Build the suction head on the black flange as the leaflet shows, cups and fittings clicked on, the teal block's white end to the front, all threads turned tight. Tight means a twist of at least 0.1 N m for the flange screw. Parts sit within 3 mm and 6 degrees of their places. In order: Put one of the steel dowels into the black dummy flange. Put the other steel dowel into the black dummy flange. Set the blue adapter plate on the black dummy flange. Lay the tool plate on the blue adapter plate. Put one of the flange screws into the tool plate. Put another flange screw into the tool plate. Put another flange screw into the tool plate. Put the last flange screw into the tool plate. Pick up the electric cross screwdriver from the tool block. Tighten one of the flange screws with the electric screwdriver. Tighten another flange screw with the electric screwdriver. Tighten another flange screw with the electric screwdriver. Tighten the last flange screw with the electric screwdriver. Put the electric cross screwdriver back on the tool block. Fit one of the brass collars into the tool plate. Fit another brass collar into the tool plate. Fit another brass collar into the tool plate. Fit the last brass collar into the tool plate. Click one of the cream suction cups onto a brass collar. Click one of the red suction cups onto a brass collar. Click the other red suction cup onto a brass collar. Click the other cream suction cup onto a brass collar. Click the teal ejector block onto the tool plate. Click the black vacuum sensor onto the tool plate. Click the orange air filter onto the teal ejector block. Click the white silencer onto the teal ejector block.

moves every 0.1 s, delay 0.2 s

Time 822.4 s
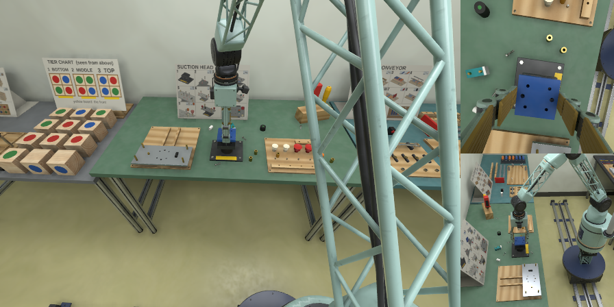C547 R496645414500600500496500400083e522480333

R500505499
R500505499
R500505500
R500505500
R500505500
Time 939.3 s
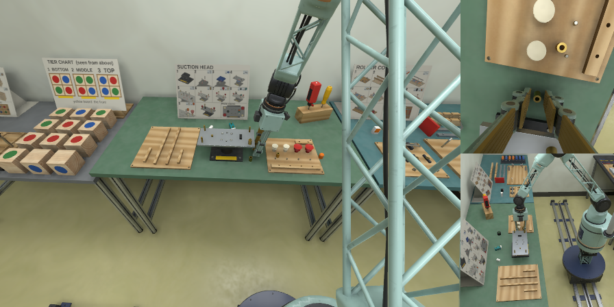C547 R532668409483598500501500400029e549486345

hold
hold
hold
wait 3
R503496500
R505491500
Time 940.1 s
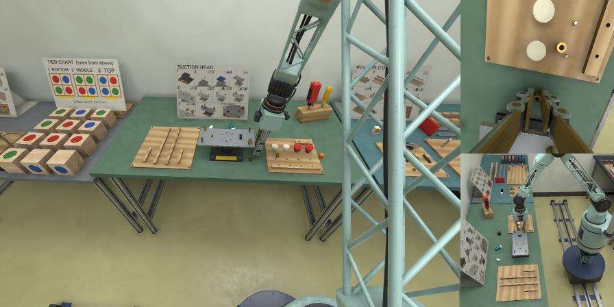C547 R532668409483599500501500400015e549486345

R509484500
R510479500
R507476500
R503475500
R500470500
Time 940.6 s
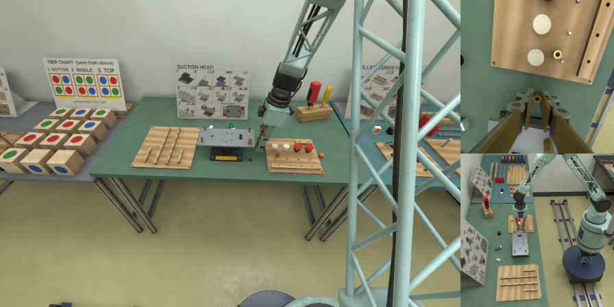C547 R536660409482598500501500400015e552481339

R499461500
R497451503
R494448508
R483459520499502501500
R473476531499503501500
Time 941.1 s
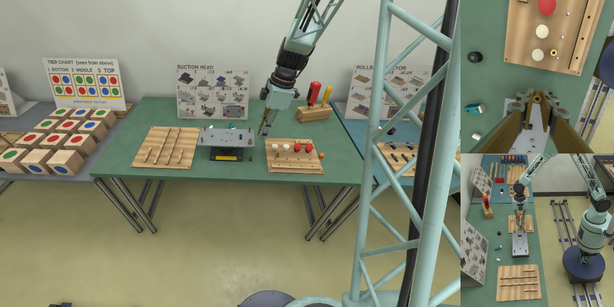C547 R535638410483599501501501400015e551471326

R472496532499503500500
R478506525500503500500
R488511515
R496511505
R500507500
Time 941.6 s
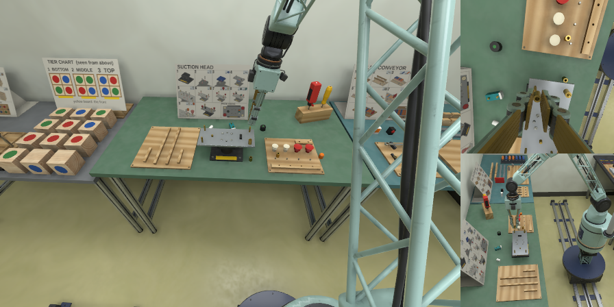C547 R524634423484599499496499400015e545476332

hold
hold
hold
R500502500
R500503500
R500504500
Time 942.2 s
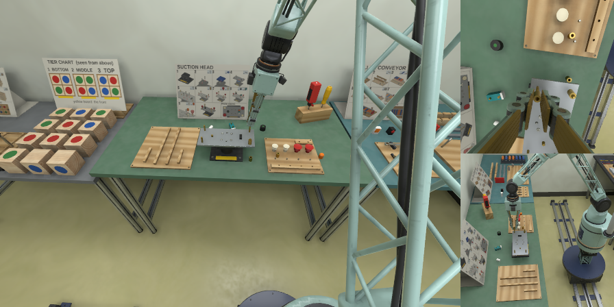C547 R524635423483599501495500400015e546476333

R500505500
R500506500
R500506500
R500505500
R500505500
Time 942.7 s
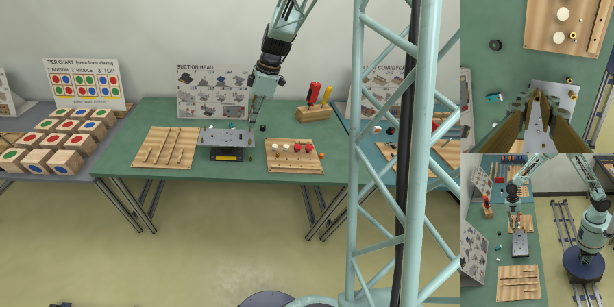C547 R524638423483599501495500400015e545477334

R500505500
R500505500
R500504500
R500504500
R500505500
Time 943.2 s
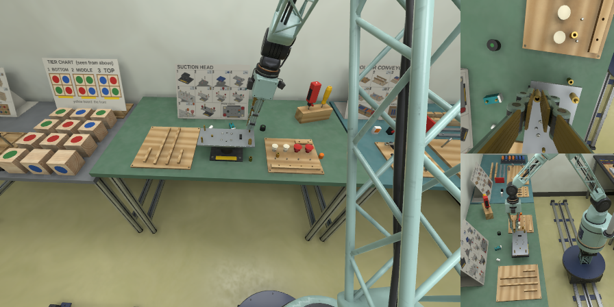C547 R524641423483599501495500400015e545478336

R500505500
R500505500
R500505500
R500505500
R500505500
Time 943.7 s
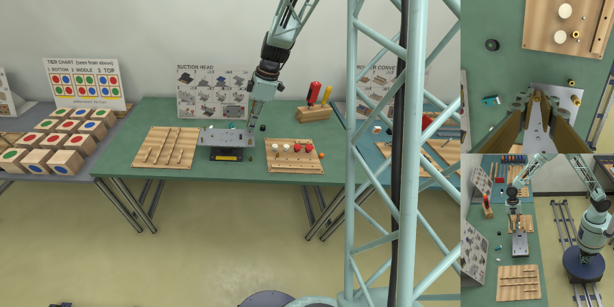C547 R524643423483599501495500400015e545479337

R500504500
hold
R500500500
hold
hold
hold
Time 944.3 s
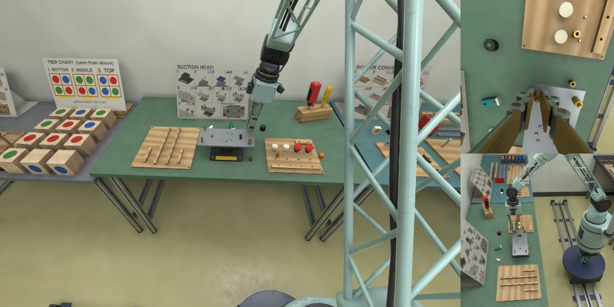C547 R524645423483599501495500400015e545480338

hold
hold
R500500500500500500511
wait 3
R500498500
R500494500
R502487498500502500500
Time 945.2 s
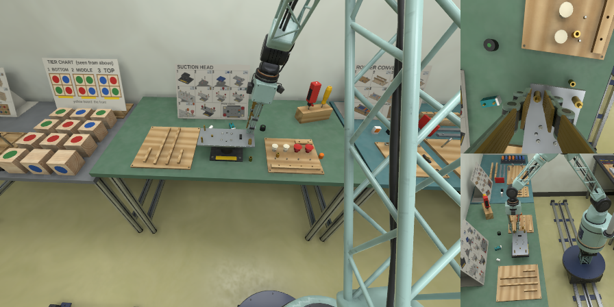C547 R524645423483599501495500400026e545480337

R508481495499506499500
R518479489498512497500
R531485482497520495500
R541495475496527493503
R546508472496531493500
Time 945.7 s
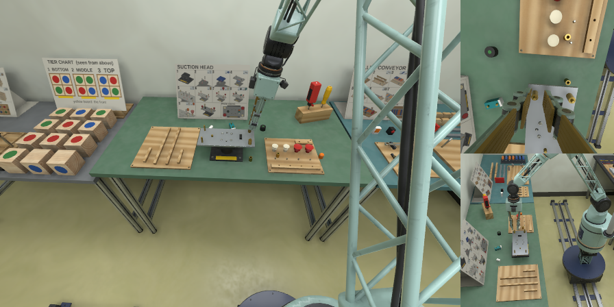C547 R529637420486599501482499402026e548474330

R546521472496531493500
R544531474497528493500
R536536478497523493500
R524535484498516495500
R513531491499509496500
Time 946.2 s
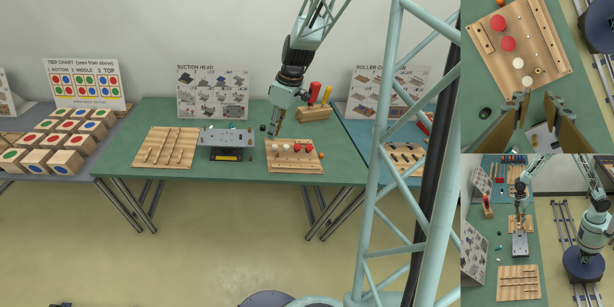C547 R552645406496600501435498424029e555473328

R506522496
R501513500
R500505500
hold
hold
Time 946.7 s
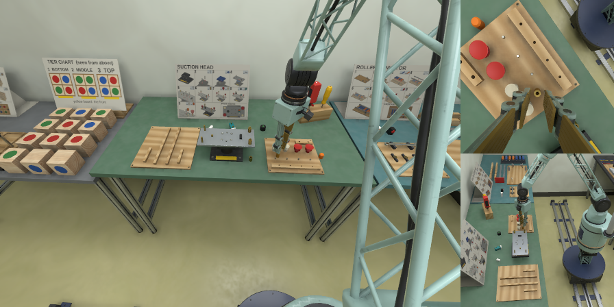C547 R557657403500600500426500433029e556477334

hold
R500504500500499500500
R500508499500497500500
R500514500500497500500
R500517500500498500500
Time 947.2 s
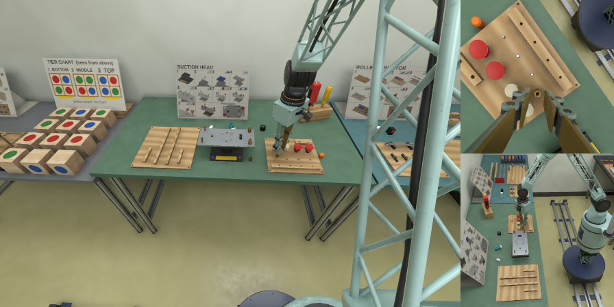C547 R557659403500600500427500432030e556478335

R500516500
R500511499
R500505500
hold
hold
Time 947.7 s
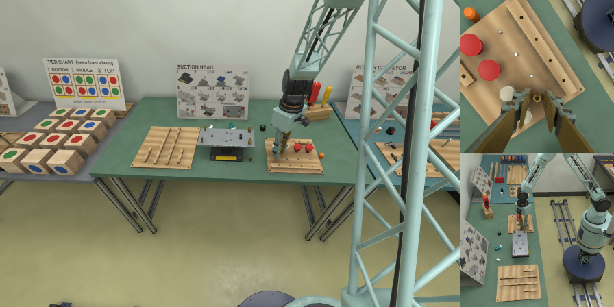C547 R557666403500600500429500430029e556482340

R500499500500500500482
hold
hold
hold
hold
hold
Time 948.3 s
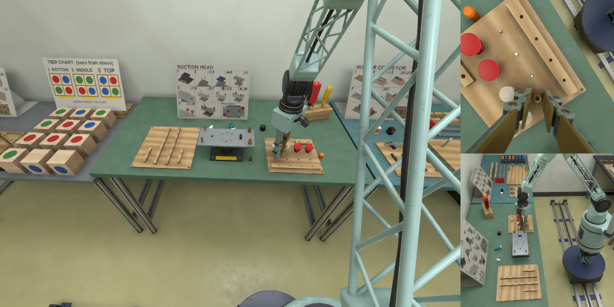C547 R557666403500600500429500430015e556481340

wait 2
R500495500
R500488500
R500477499
R500468500
R499454500
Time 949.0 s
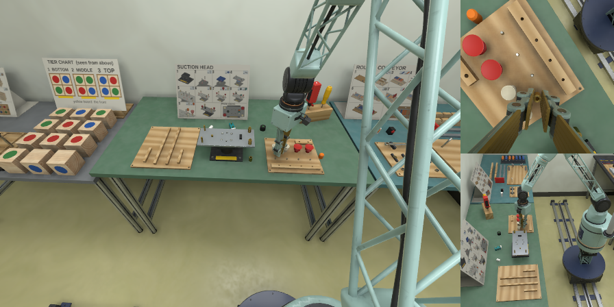C547 R557659402500600500429500430015e556478336

R497445500499499500500
R483443500499497500500
R466450501499494500500
R449466502499490499500
R437480503499488500500
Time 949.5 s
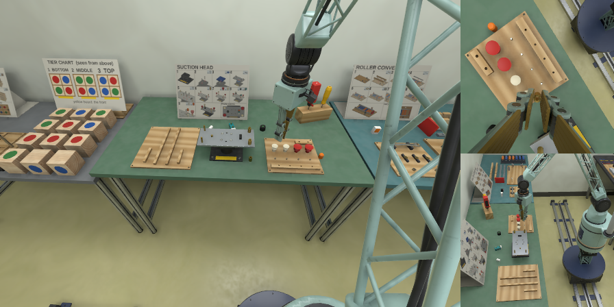C547 R550634402500600501432501427015e552466318

R431492503499488501500
R430495502499488502500
R430499502500487503500
R431501502500487503500
R430503502500487502500
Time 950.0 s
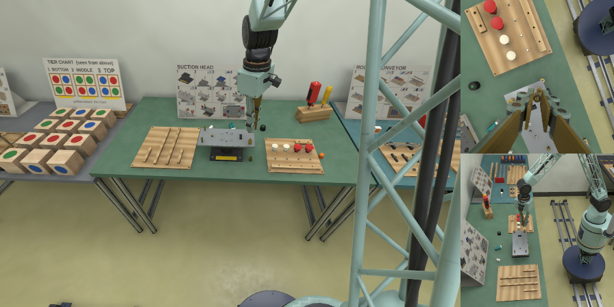C547 R512628404502600500452501412015e534466316

R430504502499487502500
R431506502500487503500
R435507502500488503500
R445509501500490503500
R457511501500492502500
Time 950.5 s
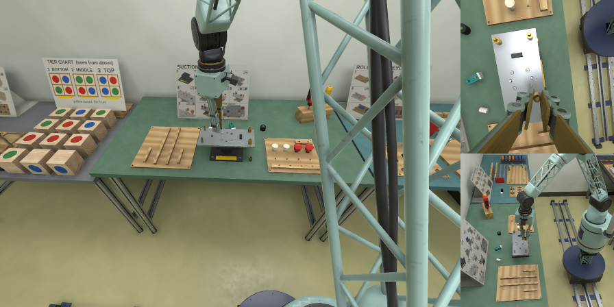C547 R480629404502600500471500404015e516472320

R476513501
R491513500
R499509500
hold
hold
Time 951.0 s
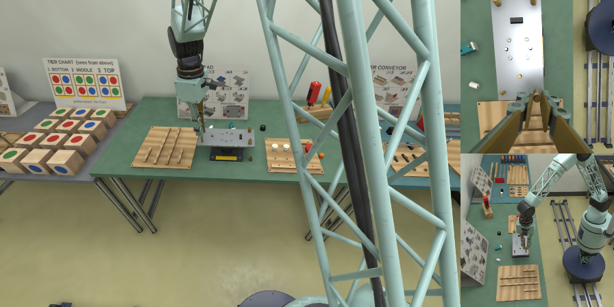C547 R468635405501600500478500402015e509476323

hold
R500501501
R501502501
R501503501
R501505500
R500505500
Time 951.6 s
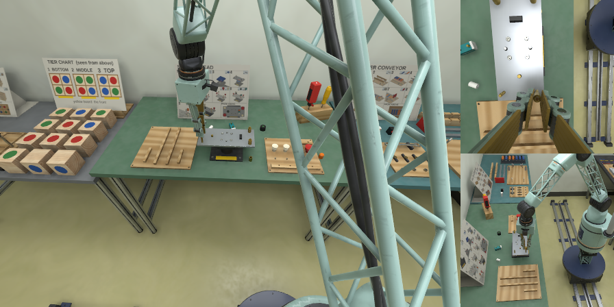C547 R468636405501600500478500402015e509477323

R500505500
R500505500
R500505500
R500505500
R500505500501500501500
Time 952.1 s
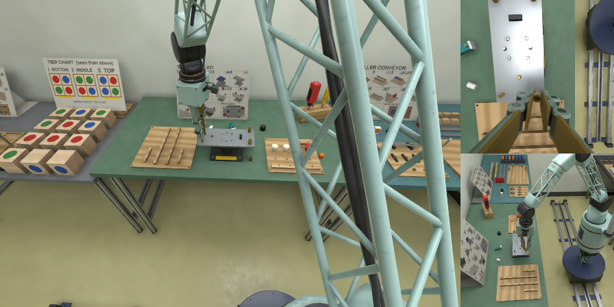C547 R469639405501600500478500402015e509478324

R500505500
R500504500
R500505500
R500506500
R500505500
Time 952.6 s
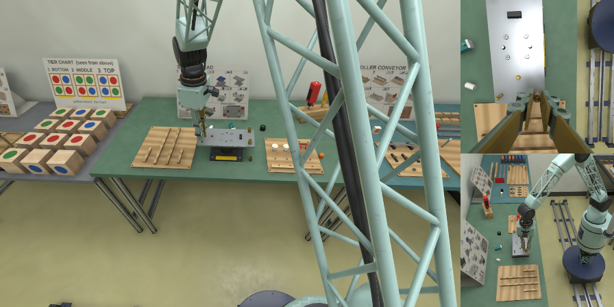C547 R469641405500600501478501402015e508478325

R500504500
R500505500
R500506500
R500505500
R500503500
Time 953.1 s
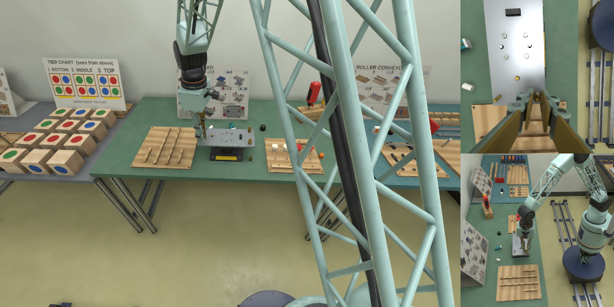C547 R469644405500600501478501402015e508480327

R500500500
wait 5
R500500500500500500511
hold
hold
hold
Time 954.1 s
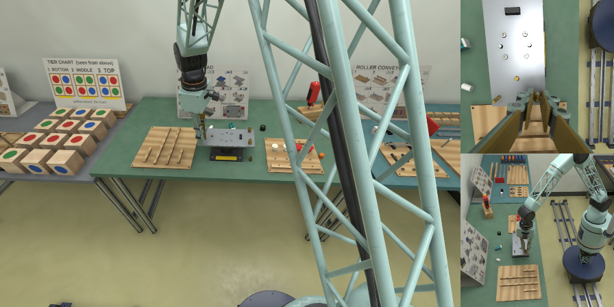C547 R468644405500600501478501402020e508480327

R500498500
R500493500
R501485500499500500500
R503474500
R514469499497498502500
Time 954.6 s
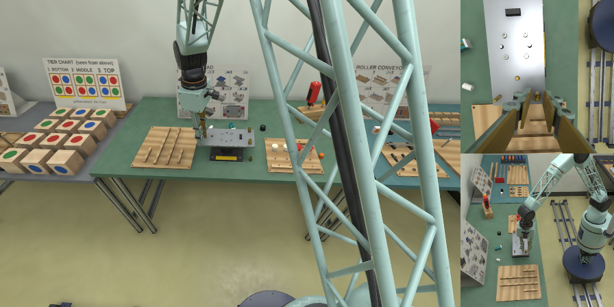C547 R469641405500600500478500402026e508478325

R535473496494495507500
R552484495491494512500
R558491494492494514500
R556495494494495515503
R555498494497496514500
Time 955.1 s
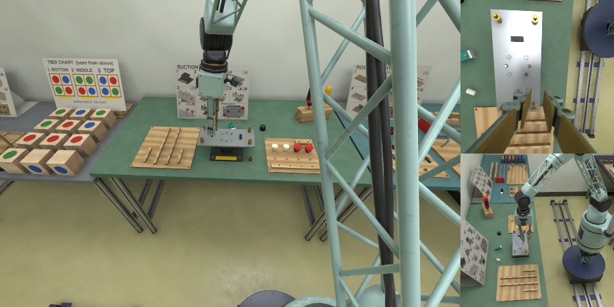C547 R487630403486599491486489402027e526472323

R555500495499497514500
R555501494502498513500
R556502495505498512500
R554505494507499511500
R552519495508500510500
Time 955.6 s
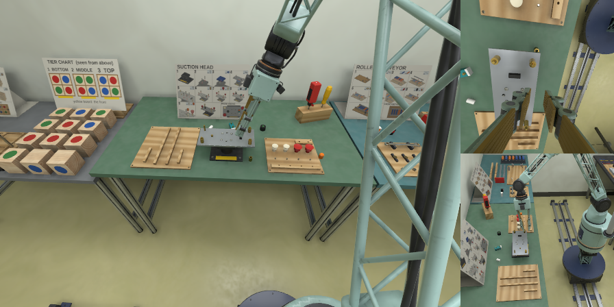C547 R520630400459591493496491401029e551469323

R546533495508501508500
R530549498505501503500
R513556498502500500500
R502553500
R501541499
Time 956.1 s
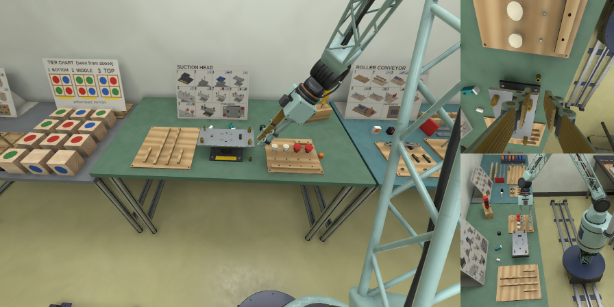C547 R536649398449586502495499400029e569477333

R500527499
R499516499
R500507499
hold
hold
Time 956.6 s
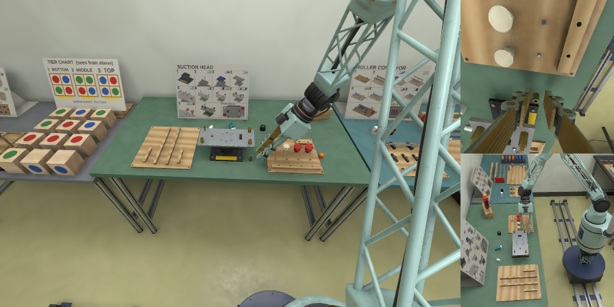C547 R536662398450586501496499400029e570485342

hold
R497502501500499500500
R494504502500498500500
R489507502500497500500
R485508501501497500500
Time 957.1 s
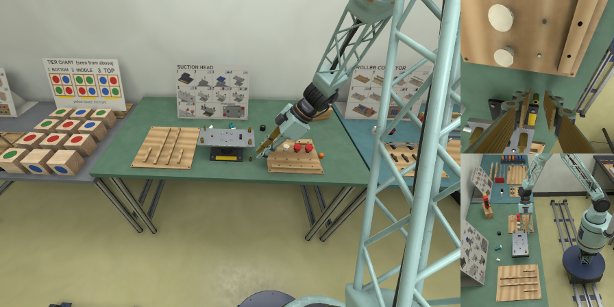C547 R535663398450587501497499400029e569485343

R483510501
R485510500500499500500
R489507500
R492504500
hold
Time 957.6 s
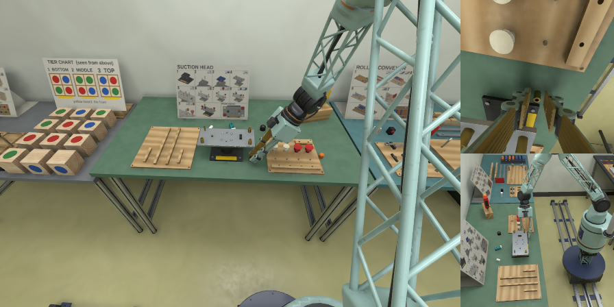C547 R527668398450587499501499400029e564488347

R499501500
hold
R500500500500500500482
hold
hold
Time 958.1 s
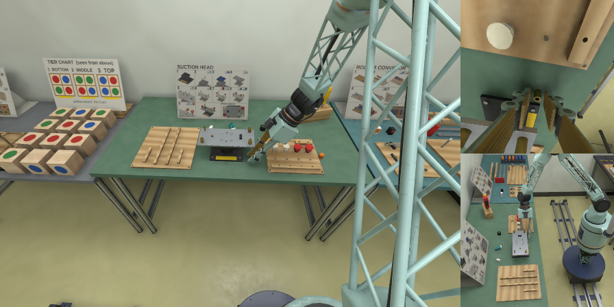C547 R527668398450587499500500400024e564489347

hold
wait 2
R504497500
R510494500
R517490500
R521487500
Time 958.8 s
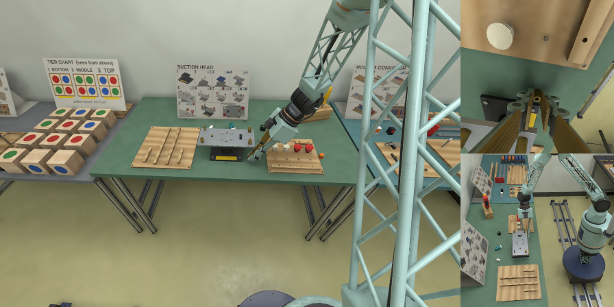C547 R529667398450587500500500400014e565488346

R518483499
R512480500
R506474500
R502468500
R499457500
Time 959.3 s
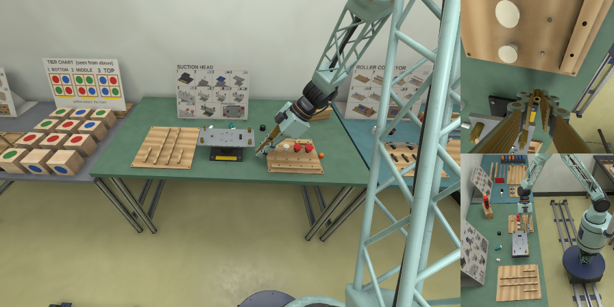C547 R536659398450587500500500400014e569482339

R495449502
R482448508500497501500
R466456515500495502500
R451472521500493503500
R443485525500492504500
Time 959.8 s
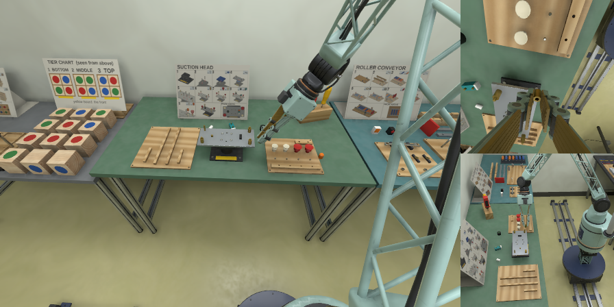C547 R532634401451587500502501400014e563470324

R439495527500492504500
R439498527501492504500
R439501526501492503500
R439504526501493502500
R441506526501494501500
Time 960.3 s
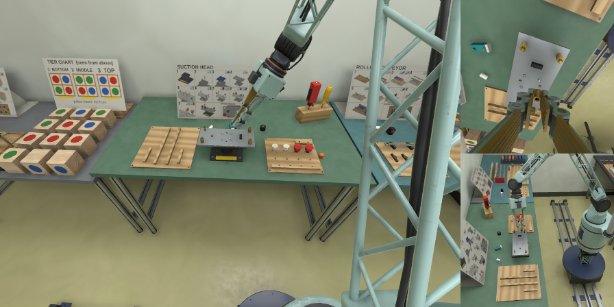C547 R502628413450586491517500402014e547477334

R444507524501494501500
R454510520502495501500
R465513515502497501500
R481514508
R493513503501500502500
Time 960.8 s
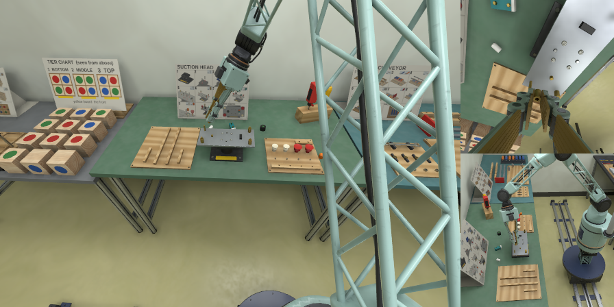C547 R475631425454587484530498405014e531489345

R500508500
hold
hold
hold
hold
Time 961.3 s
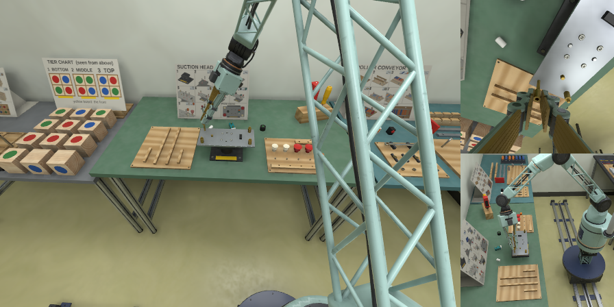C547 R471635426452587485530500405014e531490347

hold
R499502500
R499504500
R500506500
R500505500
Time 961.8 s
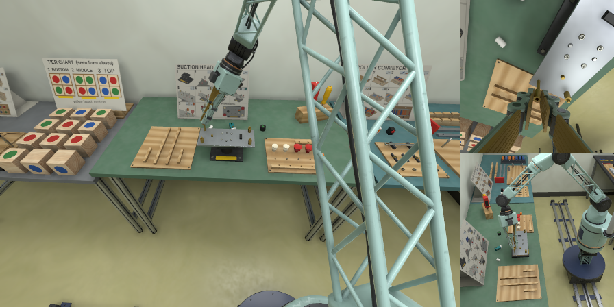C547 R471636426453587485530500405014e530491348

R500505500
R500505500
R500506500
R500505500
R500505500
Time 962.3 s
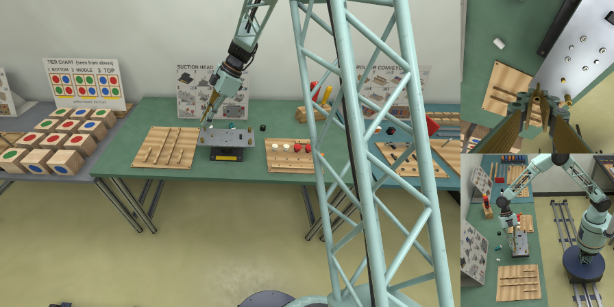C547 R471639426452587485530500405014e530492349

R500504500
R500505500
R500505500
R500505500
R500505500
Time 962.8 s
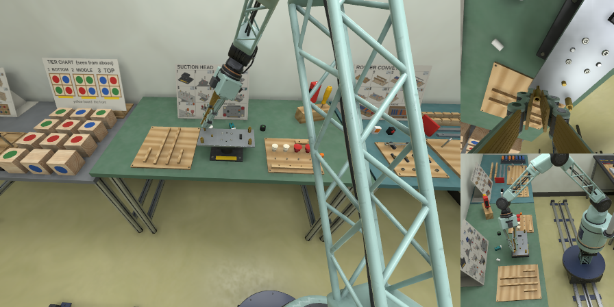C547 R471641426452587485530500405014e530493350

R500506500
R500506500
R500505500
R500504500
R500503500
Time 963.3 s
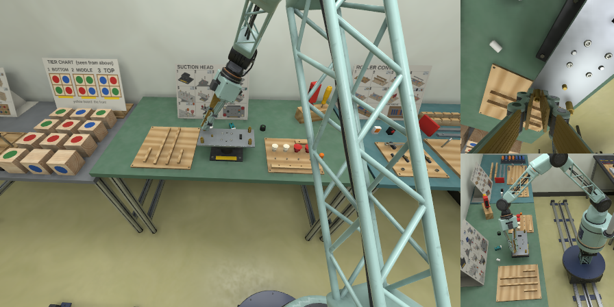C547 R471644426452587485530500405014e530495351

hold
R500500500
hold
hold
hold
hold
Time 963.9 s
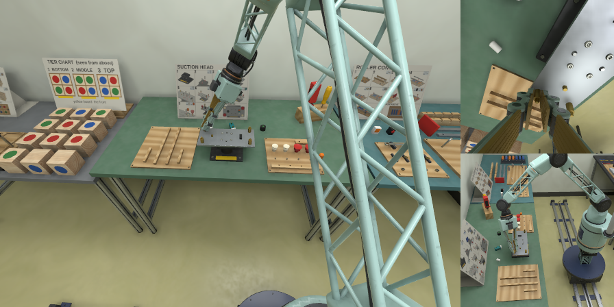C547 R471644426453587485530500405014e530495351

hold
R499500500500500500512
hold
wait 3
R500495500
R501489500
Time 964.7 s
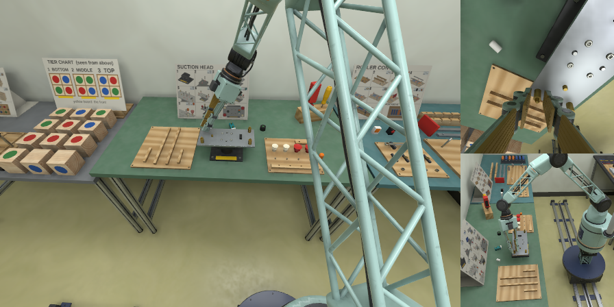C547 R471644426453587485530500405027e529495351

R508481499501500498500
R517477497501500496503
R535479493502499493500
R553487491503498490506
R564493490504497488500
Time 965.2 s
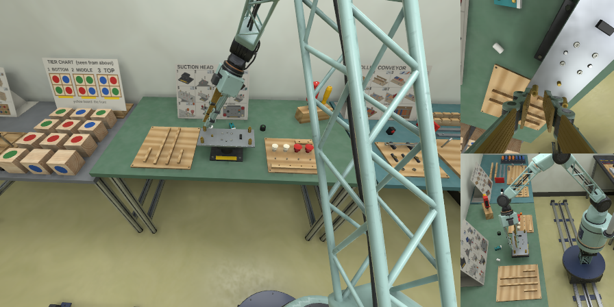C547 R479635425457589487530500405030e533487345

R567495489504497486504
R568497488504497485500
R568498488504496486500
R568501489503495486500
R568503489503495486506
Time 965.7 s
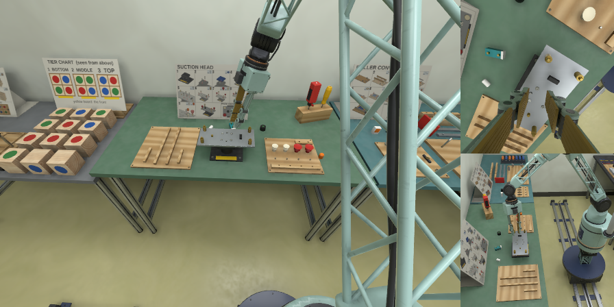C547 R514633419476597494535503406037e543477333

R568505489503495486500
R567507488504494487500
R557521490503495488500
R545534492502496490500
R525542497
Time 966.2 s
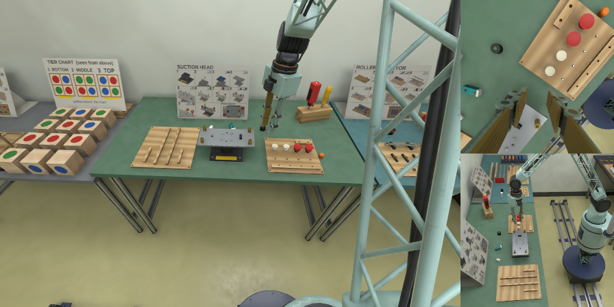C547 R550639413495600500544502410043e553472328

R510541498500499496500
R501532499
R500520499
R500508500
hold
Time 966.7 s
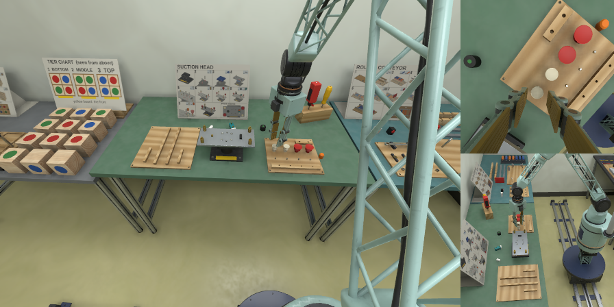C547 R555655412499600500546500411043e554479337

hold
hold
R500505500
R500510500
R500516501
